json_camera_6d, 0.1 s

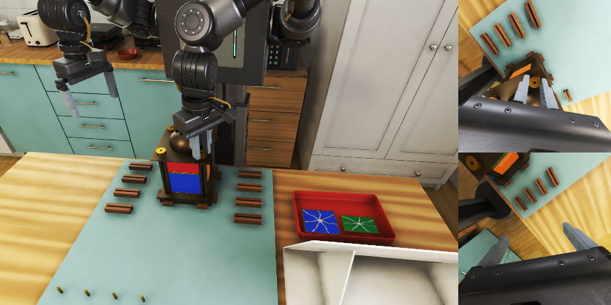R -347 -131 696, -1 78 63, -49 55 -68, 110. L -68 -3 667, -1 78 63, -73 43 -54, 22. Base. Camera 610, 1 -78 -63
{"right": {"position": [-0.347, -0.131, 0.696], "rotation": [0.874, 0.312, -0.373, -0.486, 0.545, -0.683], "gripper": 0.110}, "left": {"position": [-0.068, -0.003, 0.667], "rotation": [0.686, 0.462, -0.562, -0.727, 0.428, -0.536], "gripper": 0.022}, "base": [0.000, 0.000, 0.000]}

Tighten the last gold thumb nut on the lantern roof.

{"right": {"position": [-0.347, -0.131, 0.695], "rotation": [0.874, 0.312, -0.373, -0.486, 0.545, -0.683], "gripper": 0.110}, "left": {"position": [-0.068, -0.003, 0.667], "rotation": [0.256, 0.609, -0.751, -0.967, 0.150, -0.208], "gripper": 0.012}, "base": [0.000, 0.000, 0.000]}
